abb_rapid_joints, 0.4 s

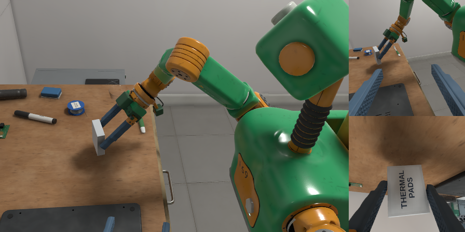R joints 132 -6 129 121 109 71 49, 430 -276 84, 70 23 -68, -28 96 3, 64. L joints 65 51 -44 76 -33 92 -68, 356 96 208, -22 -96 -17, -98 21 3, 80. Torso joints 628. Camera 387 420 697, -17 -77 -61, -99 14 9
T_ROB_R: MoveAbsJ [132.0,-5.9,128.9,121.1,108.8,70.7,49.5], vmax, fine, tool0;
T_ROB_R: g_MoveTo 63.9;
T_ROB_L: MoveAbsJ [64.7,51.1,-43.6,76.0,-32.7,91.9,-68.0], vmax, fine, tool0;
T_ROB_L: g_MoveTo 80.0;
Set_torso [628.4];

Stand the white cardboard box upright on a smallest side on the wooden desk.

T_ROB_R: MoveAbsJ [128.3,0.7,130.1,122.7,113.6,70.2,52.6], vmax, fine, tool0;
T_ROB_R: g_MoveTo 61.5;
